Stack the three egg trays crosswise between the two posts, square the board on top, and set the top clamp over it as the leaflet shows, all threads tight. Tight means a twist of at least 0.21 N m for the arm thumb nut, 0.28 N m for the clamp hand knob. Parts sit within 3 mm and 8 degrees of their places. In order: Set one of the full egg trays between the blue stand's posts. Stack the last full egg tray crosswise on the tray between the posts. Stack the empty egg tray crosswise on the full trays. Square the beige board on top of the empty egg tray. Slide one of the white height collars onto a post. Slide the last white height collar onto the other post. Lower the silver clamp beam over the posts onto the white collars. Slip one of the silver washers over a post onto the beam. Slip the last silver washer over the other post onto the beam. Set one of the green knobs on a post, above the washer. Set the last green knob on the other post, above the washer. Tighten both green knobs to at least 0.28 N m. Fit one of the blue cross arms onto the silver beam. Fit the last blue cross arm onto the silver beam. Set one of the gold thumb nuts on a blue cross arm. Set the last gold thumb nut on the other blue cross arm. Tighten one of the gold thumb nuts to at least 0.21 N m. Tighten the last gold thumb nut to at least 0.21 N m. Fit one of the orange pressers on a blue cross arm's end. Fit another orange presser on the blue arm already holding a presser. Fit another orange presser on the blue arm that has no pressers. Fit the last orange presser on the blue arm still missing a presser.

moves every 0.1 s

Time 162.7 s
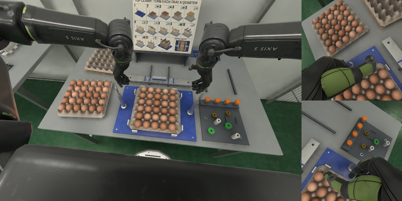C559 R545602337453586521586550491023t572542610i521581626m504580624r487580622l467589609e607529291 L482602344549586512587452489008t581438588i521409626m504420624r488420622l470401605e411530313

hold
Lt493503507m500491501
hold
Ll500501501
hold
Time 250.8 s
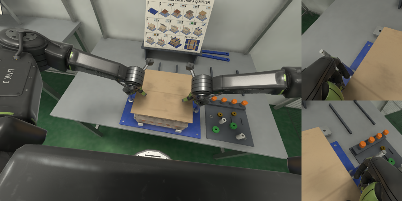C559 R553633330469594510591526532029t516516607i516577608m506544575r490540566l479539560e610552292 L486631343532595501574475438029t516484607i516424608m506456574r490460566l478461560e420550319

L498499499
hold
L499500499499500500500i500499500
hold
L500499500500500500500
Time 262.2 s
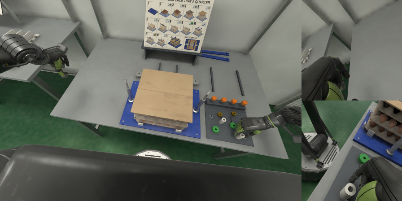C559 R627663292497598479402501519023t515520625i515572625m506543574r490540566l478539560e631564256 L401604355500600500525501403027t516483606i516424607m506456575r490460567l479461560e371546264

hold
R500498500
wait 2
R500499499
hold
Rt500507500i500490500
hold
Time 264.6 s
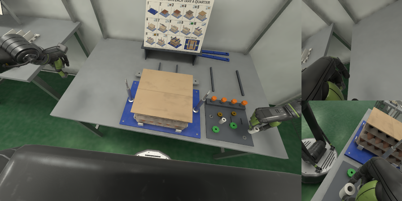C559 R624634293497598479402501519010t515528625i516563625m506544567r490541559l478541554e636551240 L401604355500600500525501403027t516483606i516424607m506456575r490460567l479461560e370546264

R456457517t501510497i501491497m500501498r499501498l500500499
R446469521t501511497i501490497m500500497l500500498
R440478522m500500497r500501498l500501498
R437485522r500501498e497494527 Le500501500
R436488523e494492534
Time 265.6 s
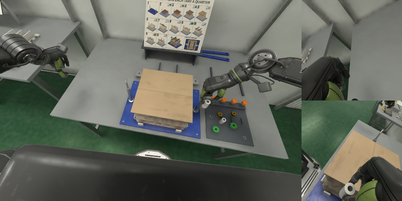C559 R561613318497598478402501518010t515529624i515562625m507545563r490543556l478542551e628546269 L401604355500600500525501403027t516483606i516424607m506456575r490460567l479461560e371547264

R437490523e469490549
R437489524
R437489523
R437489523
R438489523
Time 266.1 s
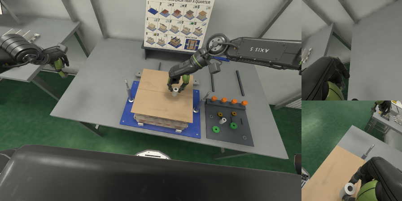C559 R527607331497597478402501518010t515529624i515562625m507545563r490543556l478542551e608541294 L401604355500600500525500403027t516483606i516424607m506456575r490460567l479461560e371547264

R438489523
R438489523
R438490523
R438490523
R438491523
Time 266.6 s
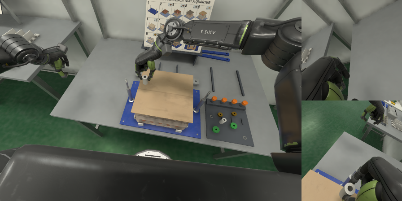C559 R493602344497597478402501518010t515529624i515562625m507545563r490543556l478542551e577540309 L401604355500600500525500403027t516483606i516424607m506456575r490460567l479461560e371547263

R441494522
R448499519e437520506
R464505513e453525502
R485514506e476524499
R499514502e493516499
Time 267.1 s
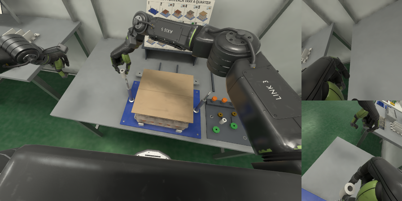C559 R470603352497598478402501518010t515529624i515562625m507545563r490543556l478542551e552549312 L402605355500600500525500403027t516483606i516424607m506456575r490460567l479461560e372546263

Re497507500
R502500499
hold
hold
R504500499500500501500
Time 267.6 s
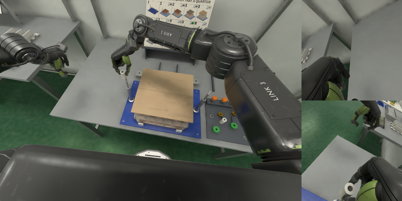C559 R470605353497598479402501518010t515529624i515562625m507545563r490543556l478542551e551550312 L402604355500600500525501403027t516483606i516424607m506456575r490460567l479461560e371546263

R507501499
R506502499
R502503499
R499503499
R498503499
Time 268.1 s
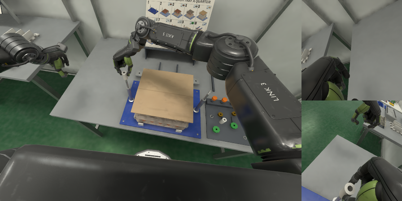C559 R471607353496598478402500518010t515529624i515562625m507545563r490543556l478542551e552551312 L402604355500600500525500403027t516483606i516424607m506456575r490460567l479461560e371546263

R500503499
R502503499
Rt500509498
hold
R501500499
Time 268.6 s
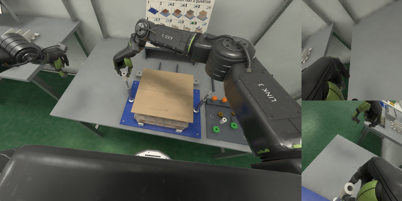C559 R471608353496598478402500518010t515529624i515562625m507545563r490543556l478542551e552552312 L402604355500600500525500403027t516483606i516424607m506456575r490460567l479461560e371546264

hold
hold
hold
R502498498
hold
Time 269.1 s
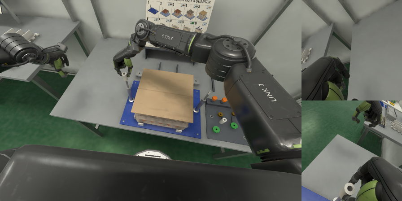C559 R471608353496598478402500518010t515529624i515562625m507545563r490543556l478542551e552552312 L402604355500600500525500403027t516483606i516424607m506456575r490460567l479461560e371546263

R502498498
hold
hold
hold
R501504499500500501500
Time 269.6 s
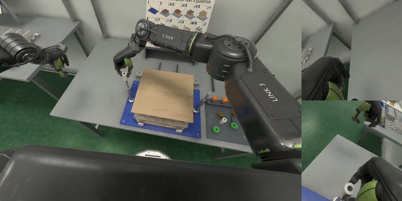C559 R471608353496598479402500518010t515529624i515562625m507545563r490543556l478542551e553552312 L402604355500600500525501403027t516483606i516424607m506456575r490460567l479461560e371546263

R501509499
R502512499500500501500
R501512498
R501513499
R501515499e495516497
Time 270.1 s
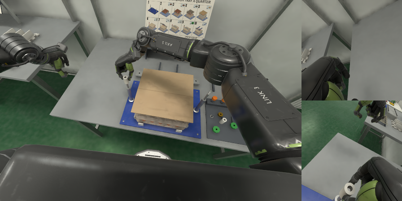C559 R471616353495598478402499518010t515529624i515562625m507545563r490543556l478542551e552556312 L402604355500600500525501403027t516483606i516424607m506456575r490460567l479461560e371546263

R501519498
R501522498
R501519499
R501512499
R501505498
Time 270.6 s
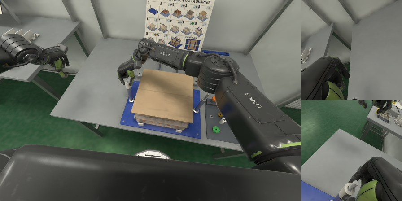C559 R471626353495597478402499518010t515529624i515562625m507545563r490543556l478542551e550564310 L402604355500600500525500403027t516483606i516424607m506456575r490460567l479461560e371546263

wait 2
Rt500505499i501495499
R501498499t500501500i500499500
Rt500498500i500502500
R501497498t500496500i500504500
R501491498t500492500i500509500m500500502r500499502l500499501
R501484499m500499505r500500504l501497503
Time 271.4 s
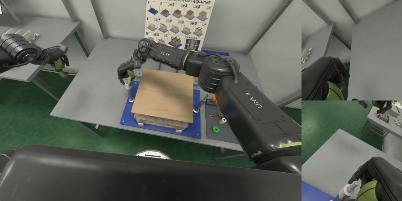C559 R471624353495598478402499518017t515524625i515567625m507545563r490543556l478542551e551563311 L402604355500600500525500403027t516483606i516424607m506456575r490460567l479461560e371546263

R501477498t500496500m500500506r500499504l500499503
R504474498500499500500m500500506r500498507l501499505
R515475495500494500500m500500506r500498505
R528480492500488500500r500499504l501499504
R545488487500481501500r500500502
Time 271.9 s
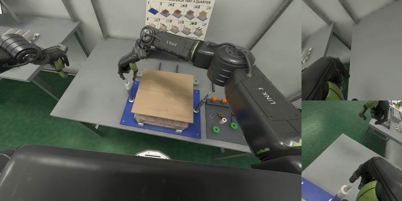C559 R477613351497598478400499509023t515520624i515574626m507544573r490540564l479540558e557557312 L402604355500600500525500403027t516483606i516424607m506456575r490460567l479461560e372546263

R559494483500475500500m500500501
R565497482500472500500m500500501r500500501l500500501
R565497481499471500500
R564498481499471500500
R564498481499471500500
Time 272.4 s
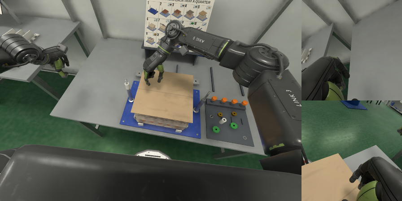C559 R510611342507598480408499460023t515520624i515573626m507544574r490540566l479539559e576557309 L402604355500600500525501403027t516483606i516424607m506456575r490460567l479461560e371547263

R565498481500471499500
R566497481500471499500
R566497481499471499500
R565498481499471499500
R566498481500470499500e528486487
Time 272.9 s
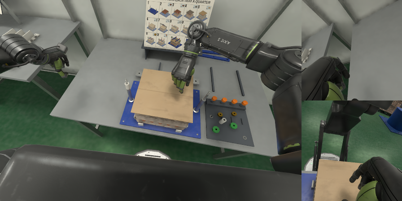C559 R545610332517598487442499419023t515520624i515573626m507544574r490540566l479539559e593555303 L401604355500600500525500403027t516483606i516424607m506456575r490460567l479461560e371547263

R565498481500471499500e528473486
R565497480499471499500e524465485
R566497480499471500500e525468481
R567499481499471500500e526474477
R566502481500470499500e527482474
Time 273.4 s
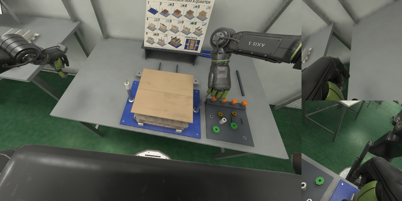C559 R580609323520598498493500400023t515520624i515573626m507544574r490540566l479539559e609539293 L401604355500600500525500403027t516483606i516424607m506456575r490460567l479461560e371547263

R564510481500467499500e528492471
R561521482500464499500e527500470
R549537485500462499500e523513474
R535550490500463500500
R520561494499465500500
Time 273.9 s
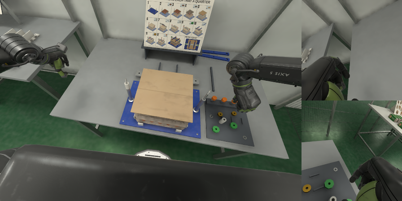C559 R608624315517598511555500416023t515520624i515573626m507544574r490540566l479539559e622542279 L401604355500600500525501403027t516483606i516424607m506456575r490460567l479461560e371547264

R507565497500469499500e500533502 Le500498501
R501561499501473500500e499539500
R500552499501478500500e498535499
R500538499501486500500
R499525498
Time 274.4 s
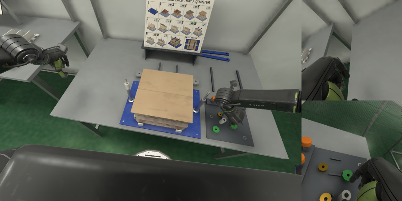C559 R609654314511598517585500448023t515520624i515573626m507544574r490540566l479539559e621559279 L401605355500600500525500403027t516483606i516424607m506456575r490460567l479461560e371546264

R500511499
R500504499500499500500
hold
hold
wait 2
R500500500
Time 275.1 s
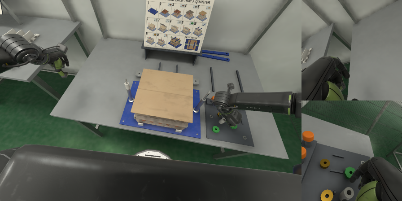C559 R609657315511598518586500449023t515520624i515573626m507544574r490540566l479539559e620560280 L401604355500600500525501403027t516483606i516424607m506456575r490460567l479461560e371546264

hold
hold
hold
R500505496e500507498
R500511493499500500500e500513496
R501514494e498514498
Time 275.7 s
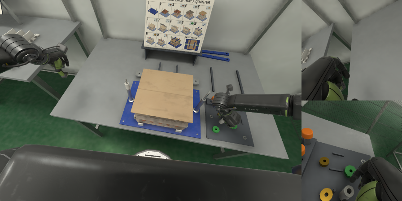C559 R609659313511598517586499449023t515520624i515573626m507544574r490540566l479539559e620563279 L401604355500600500525500403027t516483606i516424607m506456575r490460567l479461560e371546264

R501514498
R500509499
hold
hold
hold
R500499499t500506500i500494500
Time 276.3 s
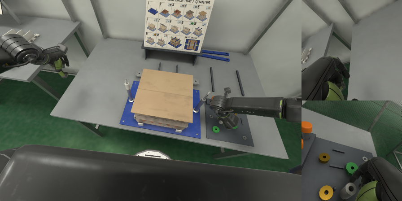C559 R609664313511598517586499450023t515520624i515573626m507544574r490540566l479539559e619566279 L401605355500600500525500403027t516483606i516424607m506456575r490460567l479461560e371546264

Rt500503500i500497500
Rt500507499i500493499m500500498r500500499l500500499
Rt500505500i500494500m499500500r500499500l500500501
Ri500495500m500500501r500500501
Rt500503500i500496500r500500501l500500501
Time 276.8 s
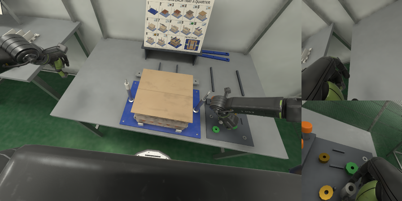C559 R609664313511598517586499449012t515528624i515565626m506544574r490540566l478539560e619566279 L401605355500600500525500403027t516483606i516424607m506456575r490460567l479461560e371546264

Rt500500499i500498500
Rt500505499i500494499m500500499r500500499l501500499
Rt501509498i501491497m500500497r500500497l501500497
Rt501510498i501491497
Rt501511497i502490497m500500497r500500497l501500497
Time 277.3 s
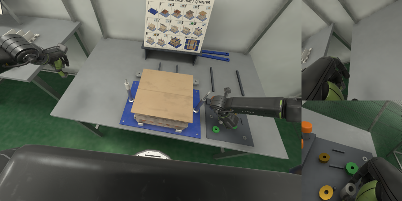C559 R609664313511598517586499450009t515529624i515562625m507544572r490540564l479539558e619566279 L401604355500600500525500403027t516483606i516424607m506456575r490460567l479461560e371546264

Rm500500497r500500497l501500497
R501498499i501491498m500500497r500500497
R501491499m500500497r500500497l500500498
R500482499500499500500t501509498m500500497r500500497l500500498
R501470500500494500500
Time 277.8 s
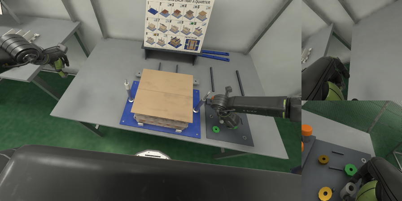C559 R609660313510598517587499450009t515530624i515563626m507544568r490540560l479539554e620564278 L401605355500600500525500403027t516483606i516424607m506456575r490460567l479461560e371546264

R501459500500487500500t502509498m500500497r500501497l500501498
R498447502500480500500
R491440505500475500500m500500497
R481441510500472500500r499501499l500501499
R472444516500471500500
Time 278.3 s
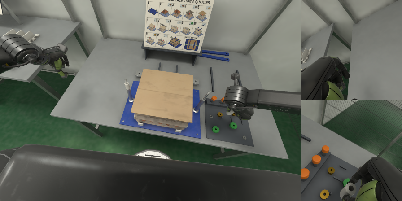C559 R604632316503598519599500486009t515529624i515563625m507544564r490541557l479541552e628550268 L401604355500600500525501403027t516483606i516424607m506456575r490460567l479461560e371546264

R465449520500473500500m500501499r500501499l500501499e498475504
R461452522500473500500
R459454522500473500500
R458456522500472500500r500502499
R461465520500473501500
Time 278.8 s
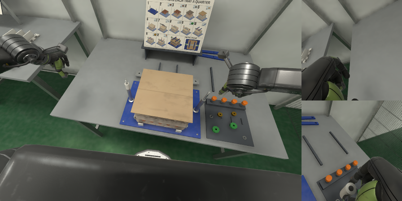C559 R583607328493598518593500538009t515529624i515563625m507545563r490542556l478542551e625538272 L401605355500600500525500403027t516483606i516424607m506456575r490460567l479461560e371546264

R466475517500474501500
R481493510500481501500
R495509503501489501500
R501511500501495501500
hold
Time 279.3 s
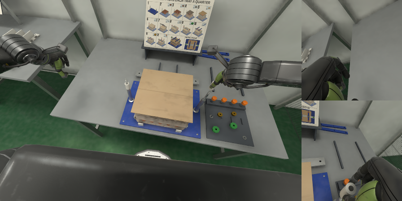C559 R573604333487598515577501564009t515529624i515563625m507545563r490543556l478542551e624537273 L401605355500600500525500403027t516483606i516424607m506456575r490460567l479461560e371546264

hold
hold
R500501497501500499500
R500504496
R499506496501500499500
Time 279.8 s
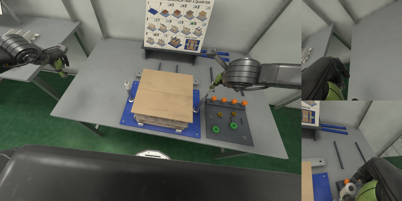C559 R573605333487598516577500564009t515529624i515563625m507545563r490543556l478542551e624537274 L401605355500600500525501403027t516483606i516424607m506456575r490460567l479461560e371546264

R499505496502500499500
R501504497
R503504498
R503504499
R503503500e500498500
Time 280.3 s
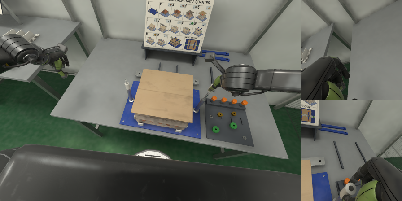C559 R574608332489598517577498564009t515529624i515563625m507545563r490543556l478542551e624539274 L401605355500600500525500403027t516483606i516424607m506456575r490460567l479461560e371546264

R502503500
R500503499
hold
hold
hold
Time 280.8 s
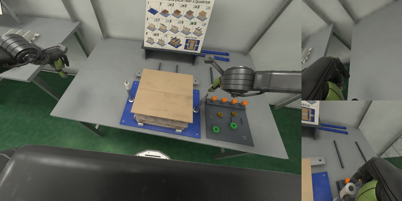C559 R574609332488598517577498564009t515529624i515563625m507545563r490543556l478542551e624538274 L401605355500600500525500403027t516483606i516424607m506456575r490460567l479461560e371546264

R501504499
R500509499
R500512499501500500500
R501512499
R501514499
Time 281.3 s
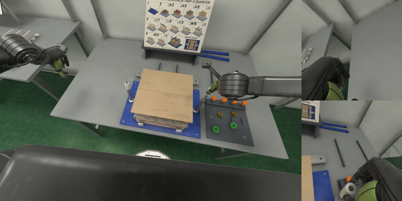C559 R574615332489598518577497564009t515529624i515563625m507545563r490543556l478542551e624541276 L401605355500600500525500403027t516483606i516424607m506456575r490460567l479461560e371546264

R500516499
R500520499
R500522499
R501518499
R500512499
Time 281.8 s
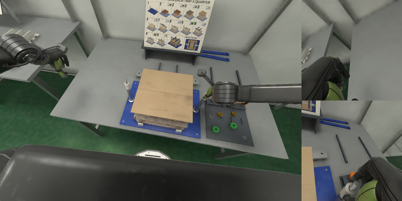C559 R574625332489598518577497564009t515529624i515563626m507545563r490543556l478542551e622546278 L401605355500600500525500403027t516483606i516424607m506456575r490460567l479461560e371546264

R500506499
hold
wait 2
Rt500504499i501495498
R501498499t500499500i500499500
Rt500498500i500502500
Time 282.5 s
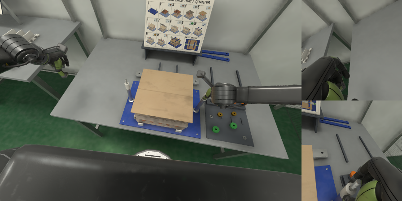C559 R574626332489598518577497564010t514529624i515563625m507545563r490543556l478542551e622547279 L401605355500600500525500403027t516483606i516424607m506456575r490460567l479461560e371546264

R500497499t501496500i500504500
R500492499t501490500i500512500m500500502r500499502l500499501
R501484499t500481500i500520500m500500504r500496503l501497503
R501474499t500485500m499500506r500499505l500498505e501485496
R501467498m499500506r500499504l500499503
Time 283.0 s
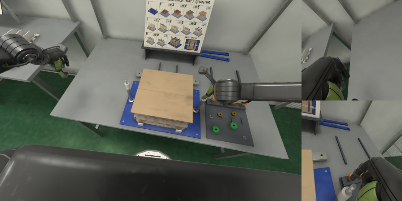C559 R574620332489598518577497564036t515512624i515582626m507545567r490540559l479539554e623544277 L401605355500600500525500403027t516483606i516424607m506456575r490460567l479461560e371546264

R501470498i500502500m500500506r500500507l500500502
R501478499m500499505l500501503
R501489499
R501496499m500499502
Rl501500501
